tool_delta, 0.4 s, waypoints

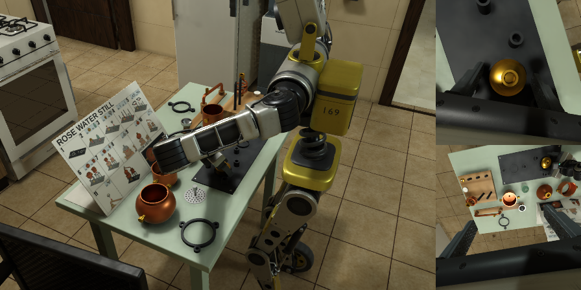R 72 409 1258, 0 100 0, -38 0 -92, 110. L 18 916 1031, 41 87 28, 56 0 -83, 78. Base. Camera 945, 0 62 78, 100 0 0

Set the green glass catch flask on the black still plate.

R500500500 L515501477500500500500 B500500500
